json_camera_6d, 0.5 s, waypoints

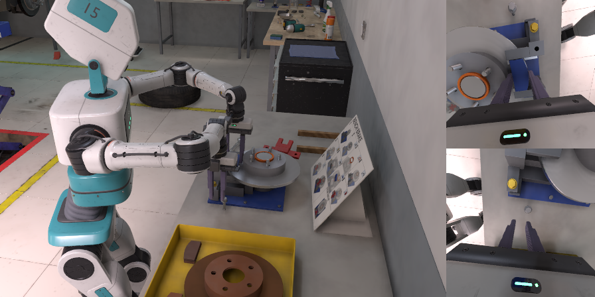R -21 163 1447, -1 88 47, 98 11 -18, 28. L 43 38 1619, -1 89 46, -98 -10 17, 43. Base. Camera 909, 0 -88 -47
{"right": {"position": [-0.021, 0.163, 1.447], "rotation": [0.212, -0.459, 0.863, 0.977, 0.106, -0.184], "gripper": 0.028}, "left": {"position": [0.043, 0.038, 1.619], "rotation": [-0.196, 0.450, -0.871, -0.981, -0.097, 0.171], "gripper": 0.043}, "base": [0.000, 0.000, 0.000]}

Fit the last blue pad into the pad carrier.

{"right": {"position": [-0.021, 0.163, 1.447], "rotation": [0.212, -0.459, 0.863, 0.977, 0.106, -0.184], "gripper": 0.028}, "left": {"position": [0.044, 0.038, 1.619], "rotation": [-0.196, 0.447, -0.873, -0.981, -0.097, 0.171], "gripper": 0.058}, "base": [0.000, 0.000, 0.000]}
